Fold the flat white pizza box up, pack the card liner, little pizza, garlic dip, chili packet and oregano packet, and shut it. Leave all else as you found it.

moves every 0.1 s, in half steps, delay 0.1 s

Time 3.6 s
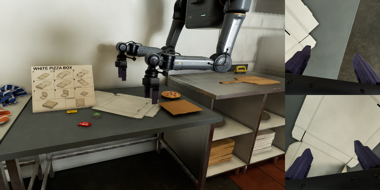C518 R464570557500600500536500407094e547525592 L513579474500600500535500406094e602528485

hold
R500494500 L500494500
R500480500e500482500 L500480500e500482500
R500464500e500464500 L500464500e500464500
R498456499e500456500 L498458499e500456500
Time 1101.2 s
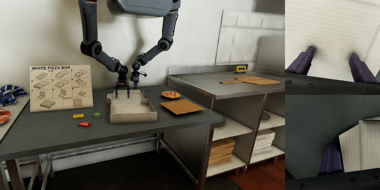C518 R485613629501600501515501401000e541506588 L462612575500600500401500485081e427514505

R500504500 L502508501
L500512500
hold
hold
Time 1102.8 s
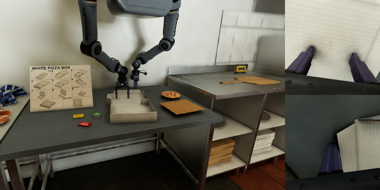C518 R485609629500600500515500401000e544507587 L462613575500600500401500485081e427514506

R504522486
R506502478
R506486478
R505474480
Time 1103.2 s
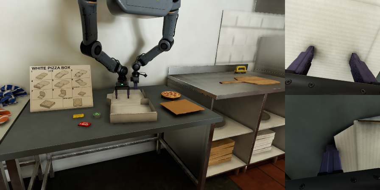C518 R485612626500600500515500401000e543507586 L462613575500600500401500485081e427514506

R507470475
R507470470
R509476462
R509484458
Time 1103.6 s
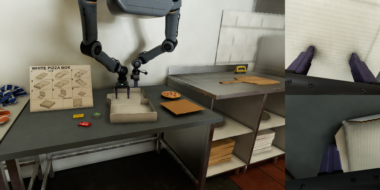C518 R486606621500600501515501401000e549508583 L462613575500600500401500485081e427514506

R509496453
R508508455
R508520460
R505528465
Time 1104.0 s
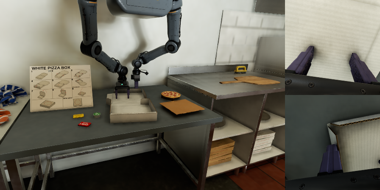C518 R488605612500600501515501401000e554510578 L462613575500600500401500485081e427514506

R505528476
R504524486
R502518492
R503514495
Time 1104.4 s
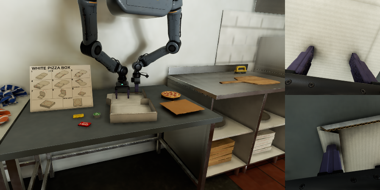C518 R488610608500600501515501401000e555510577 L462613575500600500401500485081e427514506

hold
R502500496
R502480490
R504458482
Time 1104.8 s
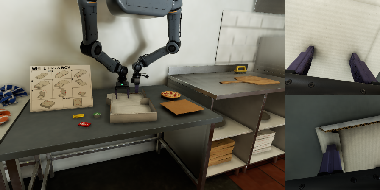C518 R488610607500600500515500401000e555511576 L462613575500600500401500485081e427514506

R507442470
R509438462498502499500
R516458461498516499500
R524484463500530500500
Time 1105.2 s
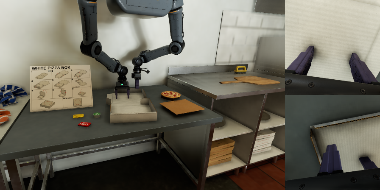C518 R490598600500600500513500401000e560511571 L462613575500600500401500485081e427514506

R528496463500536500500
R528496464500538500500
R528494464500536500500
R528496463500536500500
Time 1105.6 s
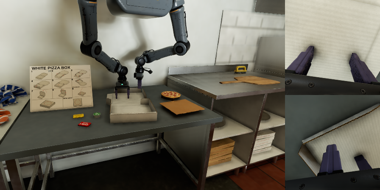C518 R496597592500600500485500401000e567512561 L462613575500600500401500485081e427514506

R528496464500536500500
R528496464500536500500
R528496464500538500500
R528496464501538498500
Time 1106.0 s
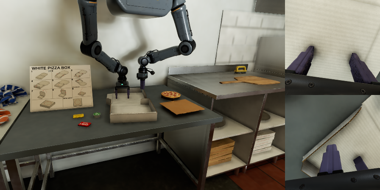C518 R502596583500600500458500409000e574511551 L462613575500600500401500485081e427514506

R528496464501536498500
R528496464500536500500
R528494464500536500500
R528494464500536500500
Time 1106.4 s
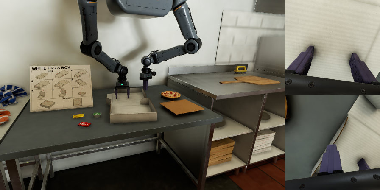C518 R508595575500600500434500425000e580508542 L462613575500600500401500485081e427514506

R528496463500536500500
R528496464500536500500
R528496464500536500500
R528496464500536500500
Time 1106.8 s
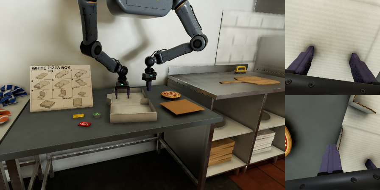C518 R514594567500600500416500446000e587504535 L462613575500600500401500485081e427514506

R528496464500536500500
R526496463500536500500
R528496463500536500500
R527496466500534500500
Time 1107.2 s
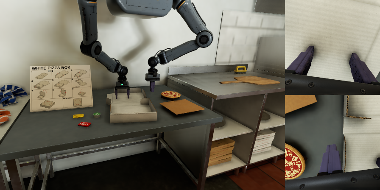C518 R519593558500600499404500472000e594498530 L462613575500600500401500485081e427514506

R516498481500520500500e518484499
Re509494509
R501498503
R501500498500500500500
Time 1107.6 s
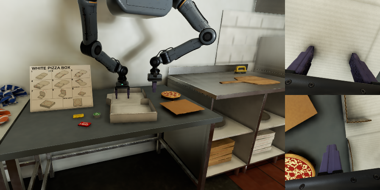C518 R522592555500600500401500484000e598494529 L462613575500600500401500485081e427514506

hold
R501500503
R496500505500500500540 L500506500
R462502515500500500540 L503474499
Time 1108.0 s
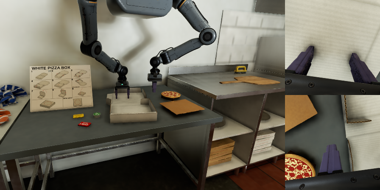C518 R522592555500600500401500484000e598494529 L462613575500600500401500485081e427514506

R427504528500500500540 L501436498
R409506530500500500540 L486418487
R408508528500500500540 L476426471
R412516519500500500540 L462454449
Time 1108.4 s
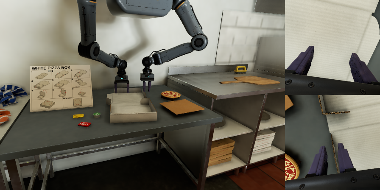C518 R506593561500600500401500485033e587503531 L461599573501600500401501485081e426516499

R414528509500500500540 L449478434
R430550503 L442488426
R452568500 L442490426
R478562499 L445492428
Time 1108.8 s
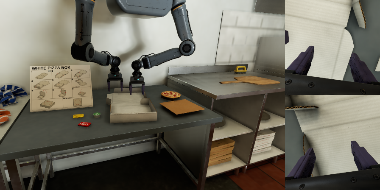C518 R489602563500600500401500485081e571512537 L449593559501600500401501485081e423517481

R494546499 L449494430499500502460
R500530500 L465498442499500502460
R500520500 L483502452500500500460e480488462
R502514501 L491502458e479488468
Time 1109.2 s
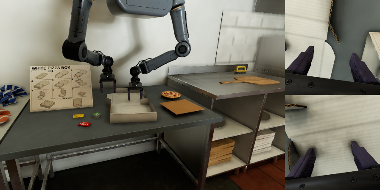C518 R487611563500600500401500485081e565514540 L440592545500600500401500485081e419515466

R502512501 L493502459e479488468
R500510500 L493504459500500500460e479486468
R502512501 L493508459498500499460e477484469
L490516464500500500460e471484478
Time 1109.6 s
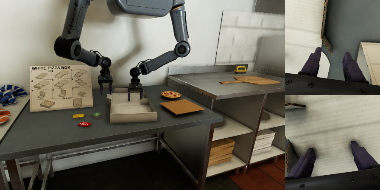C518 R488613563500600500401500485081e564515541 L439593536500600500401500485049e414512458

L490526473500500500463e468486487
L493534486e474494503
L496538500
L497540507
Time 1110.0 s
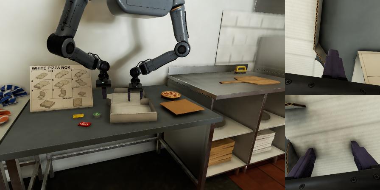C518 R488613563500600500401500485081e564514541 L437599531500600500401500485000e408509456

L501538512
L512524532
L526508549
L542502548
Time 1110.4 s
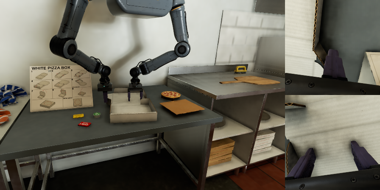C518 R488613563500600500401500485081e564515541 L439606536500600500401500485000e408511462

L553500533
L560498513
L561498493
L555500468
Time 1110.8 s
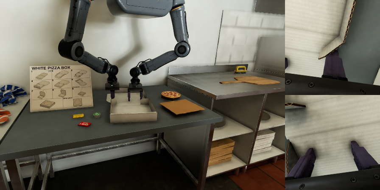C518 R488613563500600500401500485081e564515540 L451606542500600500401500485000e414514470

L543500450
L523500440
L502500439
L480500444e464480468
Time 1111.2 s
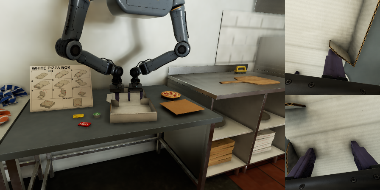C518 R488613563500600500401500485081e564515540 L458606532500600500401500485000e412513466

L466500454
L473500472
L493498492
R502512501 L510482511
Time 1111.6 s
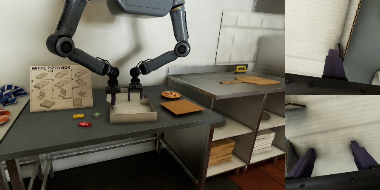C518 R487613563500600500401500485081e564514541 L454606523501600500401501485000e405509459

L519462525
L511456534
L488458534
L458474542
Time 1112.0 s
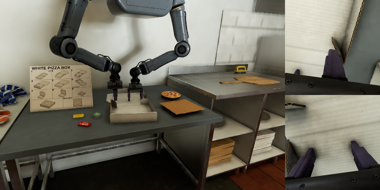C518 R487613563500600500401500485081e564514541 L456598528501600500401501485000e409510459

L433490550
L420496553
L424498555
L439508564
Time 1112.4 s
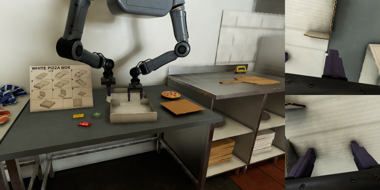C518 R487613563500600500401500485081e564514541 L441596539501600500401501485000e416512460

L458518575
L481530579
L494542574
L480552557e476498575
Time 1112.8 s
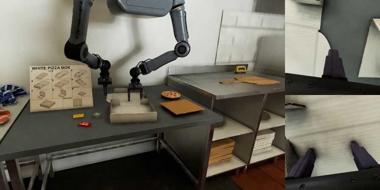C518 R487613563500600500401500485081e564514541 L434601556501600500401501485000e418515474

L462556535
L468544516
L489526504
L498514499
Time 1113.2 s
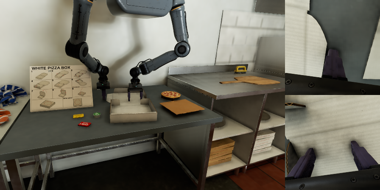C518 R487613563500600500401500485081e564514540 L429612563500600500401500485000e414515487

L500510500
hold
hold
L509502500
L517502501
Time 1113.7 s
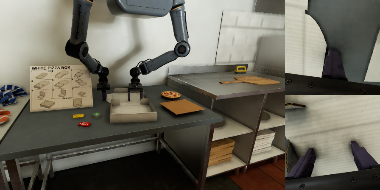C518 R487613563500600500401500485081e564514541 L429613563500600500401500485000e414515488

L522500501
L515498500
L517490501
L519480502
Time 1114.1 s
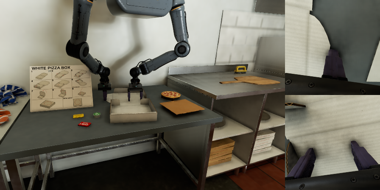C518 R487613563500600500401500485081e564514540 L430613563499600500401499485000e414515488

L523474502
L520472500
L499482497
L477500494
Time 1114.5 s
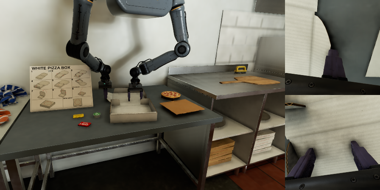C518 R487613563500600500401500485081e564514540 L432609563499600500401499485000e415515487

L478520496
L492534498
L513522501
L521502503
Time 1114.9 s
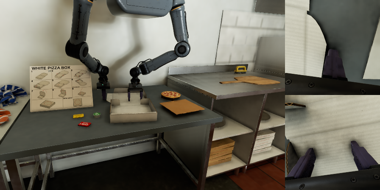C518 R487613563500600500401500485081e564514541 L429612563500600500401500485000e414515487

L518486504
L522474504
L531466505
L539466507
